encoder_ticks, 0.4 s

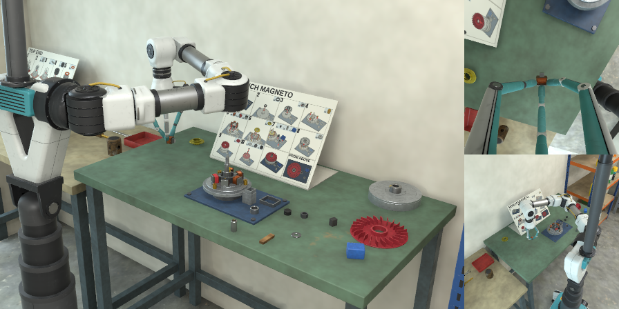R joints 94 39 -81 104 -88 101 83, 477 -100 126, 0 -4 -100, -95 30 -1, 13, tips 0 -19 198, 17 10 199, -1 1 198. Torso joints 314. Base. Camera -922 -1222 791, 79 49 -38, 53 -85 1
3122,2493,1129,3236,1043,3198,2991,13,0,-19,198,17,10,199,-1,1,198,314,0,0,2048

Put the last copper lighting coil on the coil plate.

3154,2699,1151,3315,1079,3250,3008,0,0,-9,195,4,0,194,8,-4,194,313,0,0,2048
